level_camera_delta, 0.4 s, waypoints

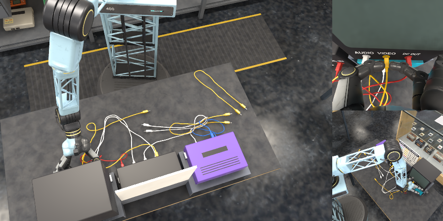R -288 1245 248, 18 64 -75, -96 -4 -26, 8, tips 0 -18 157, 30 126 156, 0 13 160, -30 123 158. Base. Camera 1374, 5 91 41, 100 -6 0

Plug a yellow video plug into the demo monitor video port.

R494505519493501499505t500497500i500500500m500502499r500501500 B500500500
